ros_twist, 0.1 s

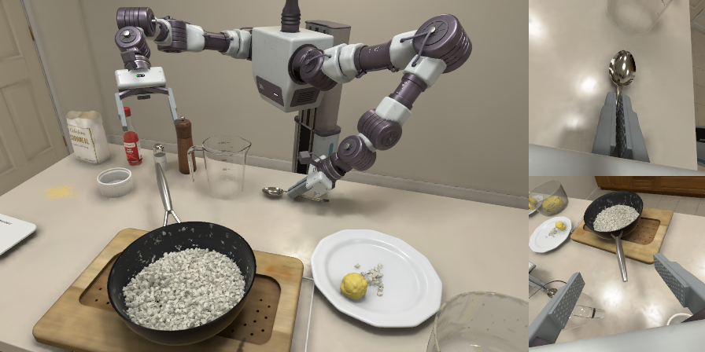R 603 253 234, 9 79 -60, 99 -12 -1, 104. L 289 396 11, 48 -52 -71, -67 -74 9, 6. Camera 747 1030 544, -44 -73 -52, -87 50 3

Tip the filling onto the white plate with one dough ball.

right_twist: {linear: {x: 0.000, y: 0.000, z: 0.000}, angular: {x: 0.00, y: 0.00, z: 0.00}}
right_gripper: {position: 0.104}
left_twist: {linear: {x: 0.000, y: 0.000, z: 0.000}, angular: {x: 0.00, y: 0.00, z: 0.00}}
left_gripper: {position: 0.028}
